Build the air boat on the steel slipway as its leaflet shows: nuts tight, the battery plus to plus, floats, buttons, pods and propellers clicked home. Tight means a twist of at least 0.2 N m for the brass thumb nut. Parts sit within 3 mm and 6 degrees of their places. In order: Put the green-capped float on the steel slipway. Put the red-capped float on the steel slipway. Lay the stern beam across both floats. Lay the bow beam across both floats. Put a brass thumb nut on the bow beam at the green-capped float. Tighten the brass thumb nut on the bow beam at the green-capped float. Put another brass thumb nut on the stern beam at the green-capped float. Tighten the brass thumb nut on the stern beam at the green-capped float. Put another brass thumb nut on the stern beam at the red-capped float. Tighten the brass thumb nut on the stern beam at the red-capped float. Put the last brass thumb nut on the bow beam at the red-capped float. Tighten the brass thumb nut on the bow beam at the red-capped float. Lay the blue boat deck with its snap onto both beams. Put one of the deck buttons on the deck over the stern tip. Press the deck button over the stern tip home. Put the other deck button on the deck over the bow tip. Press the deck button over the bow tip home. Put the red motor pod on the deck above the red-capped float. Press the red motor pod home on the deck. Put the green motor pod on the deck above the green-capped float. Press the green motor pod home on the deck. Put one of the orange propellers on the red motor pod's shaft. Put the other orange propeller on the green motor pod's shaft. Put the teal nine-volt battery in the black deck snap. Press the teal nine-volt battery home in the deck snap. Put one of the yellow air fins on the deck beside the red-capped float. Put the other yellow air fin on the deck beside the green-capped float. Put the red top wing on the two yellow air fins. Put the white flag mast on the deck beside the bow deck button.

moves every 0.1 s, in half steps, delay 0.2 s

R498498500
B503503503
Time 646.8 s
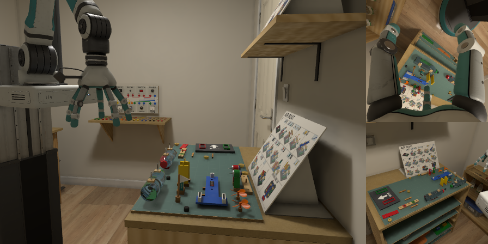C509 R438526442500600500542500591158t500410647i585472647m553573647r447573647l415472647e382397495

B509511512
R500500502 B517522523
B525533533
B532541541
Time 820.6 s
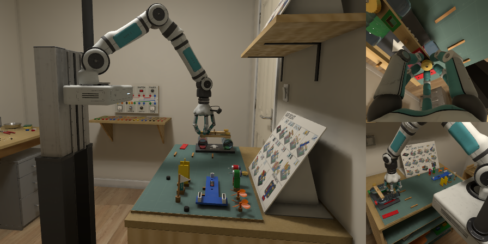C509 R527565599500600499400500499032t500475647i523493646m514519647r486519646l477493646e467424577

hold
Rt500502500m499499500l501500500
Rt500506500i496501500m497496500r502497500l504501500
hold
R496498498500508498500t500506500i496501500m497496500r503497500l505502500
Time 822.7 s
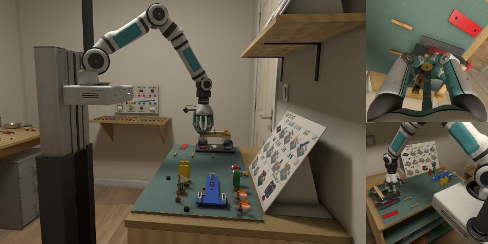C509 R527565599500600500572500569019t500483647i516494645m511514647r490515646l483495646e467424577

R498496498500604500500
R496496498500606498500
R496496498500606498500
R496496498500606500500
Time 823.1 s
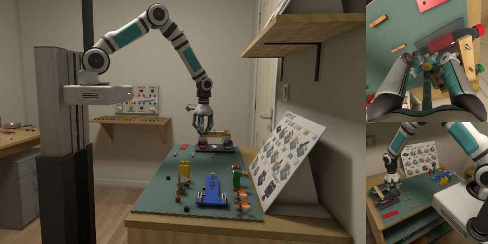C509 R528565599500600500600500497019t500483647i516494645m511514647r490515646l483495646e467424577

R498496498500606500500i486506492l518502490
R496496498500604500500
R496496498500604500500
R496496498500606500500
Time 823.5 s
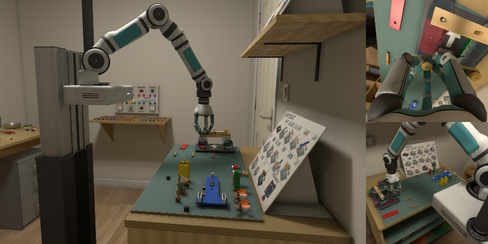C509 R528565599500600500568500426019t500483647i516494645m511514647r490515646l483495646e467424577

R496496498500606498500
R496496498500606498500
R496496498500604500500
R496496498500604500500
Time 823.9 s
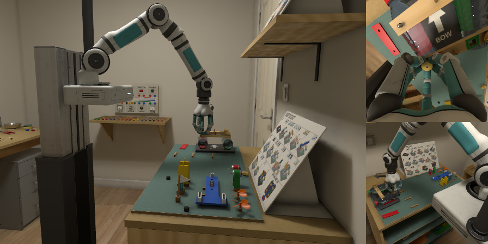C509 R528565599500600500495500400019t500483647i516494645m511514647r490515645l483495646e467424577

R496496498500606500500
R496496498500578500500
R496496498500536500500
hold
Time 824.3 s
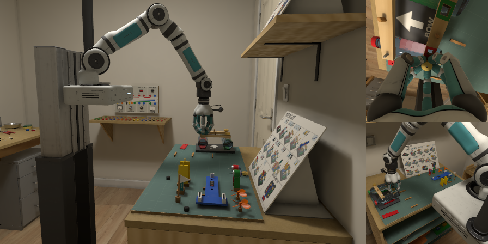C509 R528565599500600500425500433019t500483647i517494646m511514647r490514645l483494646e466424577

hold
Rt500510495i490504494m491488492r506491494l513502493
Rt500503499i497501499m497496498r502497499l504501499
Rt500499500i501500500m500501500r500501500l499500500
R498496498500492500500m500501500
R498496498500456500500t500500499m500501499r500501499l500500499
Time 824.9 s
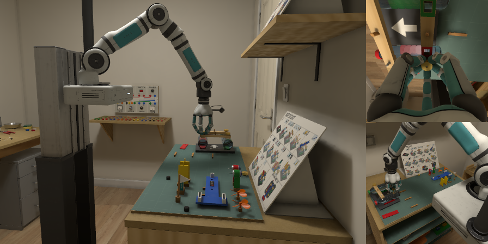C509 R528565599500600500416500446020t500482647i517494646m511514647r490515646l482494646e466423577

R498496498500416500500t500500499i501500499m500501499r499501499l500500499
R496498500500398500500t500497499i503499499m502502499r498503499l497499499
R496498500500394500500t500494499i506498500m503504500r497504500l495498500
R498498498500394500500t500495500i506498501r497504501
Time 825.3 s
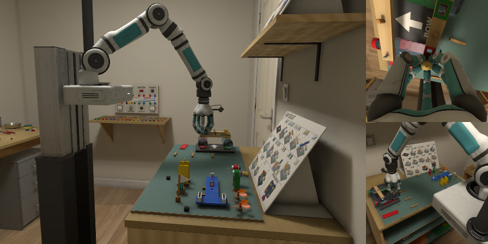C509 R528565599500600500437500422023t500480647i518494646m511516646r489516646l481494646e466423577

R498498498500396500500t500498500i503499501r498502501l498499500
R498498498500396500500l500500501
R498498498500394500500
R498498498500394500500i499500500
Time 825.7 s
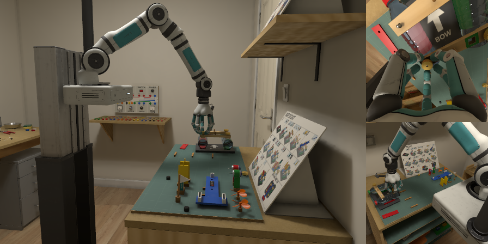C509 R527565599500600500512500401033t500475646i524492646m514519646r486520646l477492646e466423577

R498498498500396502500
R498498498500396502500
R498498498500394500500
R498496498500394500500
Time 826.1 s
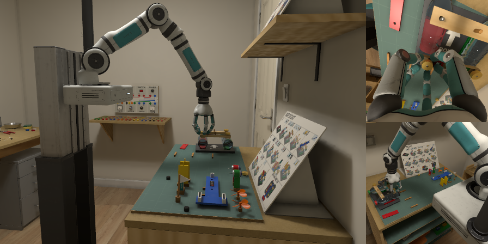C509 R527565599500600499579500439033t500475646i524492646m514519647r485520646l477492647e466424577

R498496500500394500500
R498498500500396500500
R496498498500396500500
R496498498500394500500
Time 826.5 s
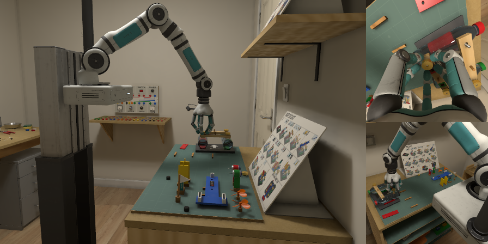C509 R528565599500600499599500514033t500475646i523492646m514519647r485520646l477492647e466423577

R498498498500394500500
R498498498500396502500
R498498498500396502500
R498498498500394500500
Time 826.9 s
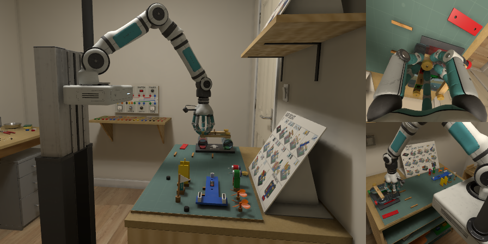C509 R527565599500600500559500580033t500475646i523492646m514519647r485520646l477492647e466423577

R498498500500394500500
R496498500500396500500
R496498498500396500500
R498496498502394500500
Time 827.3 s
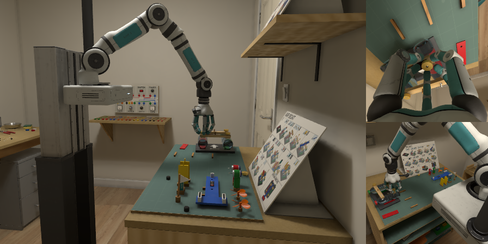C509 R528565599500600499484501599033t500475646i523492646m514519647r485520646l477492647e466424577

R498496498502394500500
R498498498500396500500
R498498498500396500500
R498498500500394500500
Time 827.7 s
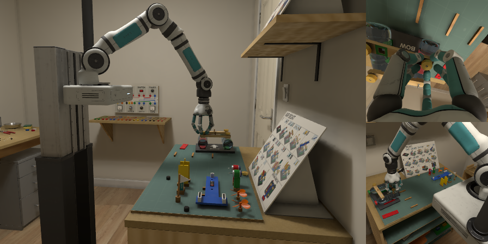C509 R527565599500600500419500558033t500475646i523492646m514519647r485520646l477492647e466423577

R498498498500422500500
R496498498500466500500
hold
hold
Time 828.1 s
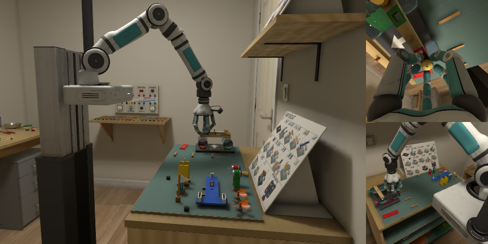C509 R528565599500600499400500490033t500475646i523492646m514519647r485520646l477492647e466424577

Ri501500500r499501500l501501499
Rt500504500i497501500m498497500r501498500l505502499
Rt500505500i494502500m497496500r504495500
Rt500505500r506492500l505501500
R498498498500508500500t500505500m497496500r502497500l504501500
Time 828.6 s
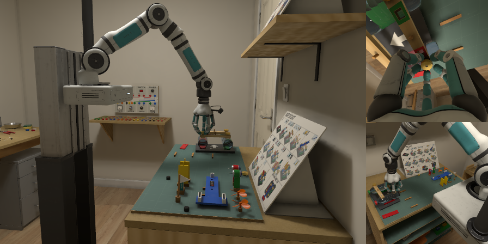C509 R527565599500600499401500487031t500477646i522493646m513518647r486520646l479493646e466424577

R498498498500544498500t500499500i496501500m497496500r503496500l499500500
R498498498500582498500t500503498i496501498m497496498r502497498l505501497
R498498498500600500500t500508495i490504494m494491493r506491494l512503493
R498498498500604500500t500513494i484506490m490487490r510486490l518505490
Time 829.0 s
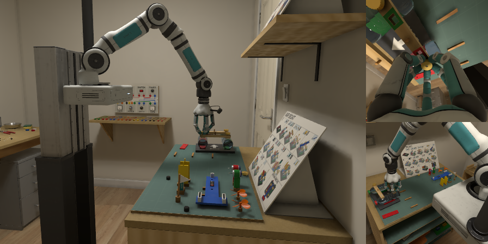C509 R527565599500600500401500510022t500480647i518494647m511515647r489515647l481495647e466423577

R498498498500606500500t500512494m490487490r510486490l518505490
R498496498500606498500l517504491
R498496498500606498500l517503491
R498496498500604500500i485506491l517502491
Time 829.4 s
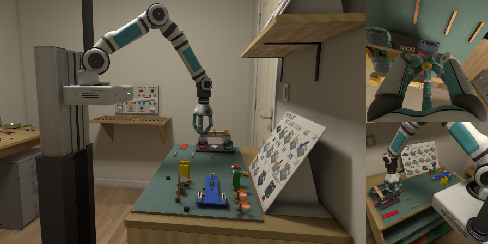C509 R527565599500600500437500578019t500482646i516494645m510514646r491515646l482496646e467424577

R498496498500604500500
R498496498500606500500
R498496498500606500500
R498496498500606500500
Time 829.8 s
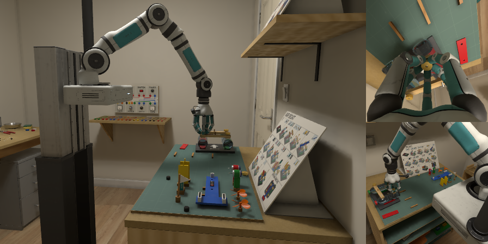C509 R527565599500600499511501599019t500482646i516494645m510514646r491515646l482496646e466424577

R496496498500606498500
R496496496500604498500
R496496496500604500500i485507491
R496496498500606500500
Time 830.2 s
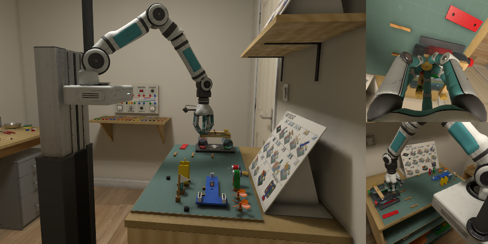C509 R528565599500600499579500562019t500482646i516494645m510514646r491515646l482496646e466424577

R496496498500606500500
R496496498500606500500
R496496498500606500500
R496496498500604498500
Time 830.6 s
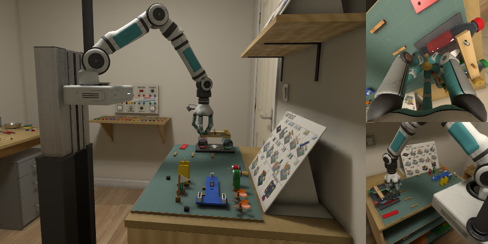C509 R528565599500600499599500487019t500482646i516494646m510514646r491515646l482496646e466424577

R496496498500604498500
R496496498500606500500
R496496498500606500500i485508491r508485491
R496496498500606500500
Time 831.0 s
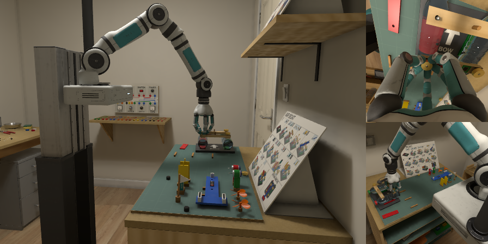C509 R528565599500600499560500420019t500482646i516494646m510514646r491515646l483496646e466424577

R496496498500606500500
R496496498500606498500
R496496498500604498500
R496496498500604500500
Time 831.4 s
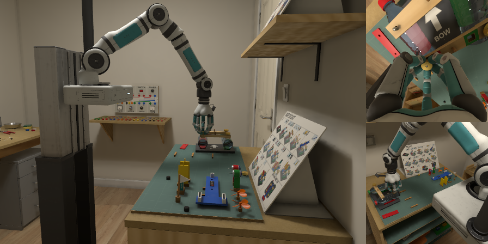C509 R528565599500600500485500401019t500482646i517495646m510514646r490514646l483496646e467424577

R496496498500606500500
R498496498500578500500
R498496500500534500500m492487492
R498496500500508500500t500509495i488507492m494489493r508489492l515502492
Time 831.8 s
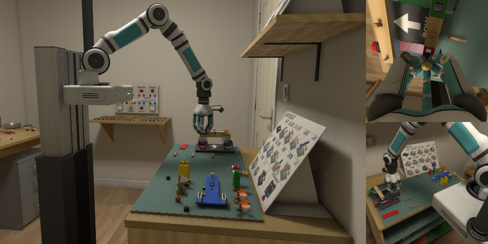C509 R527565599500600500421500439019t500482646i517495646m510514646r490514646l483495646e466424577

Rt500507496i491506494m495491495r507491494l512501494
hold
Ri490506494
R498496498t500505497i493504496m496494496r504493496l508501496
Rt500502499i498501499m499498499r501498499l502500499
Rt500499500i501500500m500501500r500501500l499500500
hold
R496496498500492500500t500499500i501500500m500501500r500500499
